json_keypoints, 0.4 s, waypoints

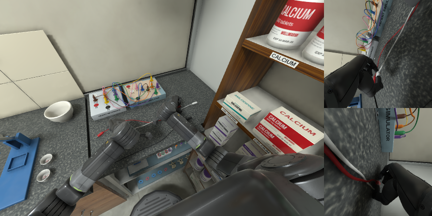R 509 -328 3, 0 -75 -66, 100 -6 7, 9, tips 17 30 106, 18 64 108, 7 43 74, -10 40 66, -22 40 59. L 440 62 32, 17 48 -86, -98 21 -7, 2, tips 18 -34 106, 19 -58 108, 6 -45 63, -11 -43 56, -22 -42 51. Base. Camera 65 -30 572, 62 -25 -74, -37 -93 0
{"right": {"points": [509.1, -238.0, 82.3, 494.7, -326.8, 1.6, 523.6, -328.6, 3.6], "thumb": [16.5, 29.8, 106.1], "index": [17.6, 64.3, 107.5], "middle": [6.7, 43.2, 73.7], "ring": [-10.0, 39.8, 65.8], "little": [-21.8, 39.5, 59.4]}, "left": {"points": [419.6, 4.5, 135.9, 428.7, 64.1, 31.5, 450.5, 59.5, 33.1], "thumb": [17.5, -33.9, 106.2], "index": [18.5, -57.5, 107.9], "middle": [6.5, -45.0, 63.2], "ring": [-10.5, -43.1, 56.2], "little": [-22.1, -42.1, 51.1]}, "base": [0.0, 0.0, 0.000]}

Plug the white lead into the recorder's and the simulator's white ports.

{"right": {"points": [505.1, -238.4, 80.4, 492.1, -327.2, -0.2, 518.0, -328.8, 1.6], "thumb": [17.8, 33.2, 105.3], "index": [18.5, 60.2, 106.3], "middle": [6.1, 43.7, 73.2], "ring": [-9.9, 40.6, 64.8], "little": [-21.0, 39.0, 58.4]}, "left": {"points": [419.6, 4.7, 135.9, 429.8, 63.9, 31.6, 449.3, 59.8, 33.1], "thumb": [18.6, -38.3, 103.8], "index": [19.3, -52.8, 105.9], "middle": [6.5, -44.5, 63.5], "ring": [-10.3, -42.7, 56.4], "little": [-21.7, -42.0, 51.0]}}
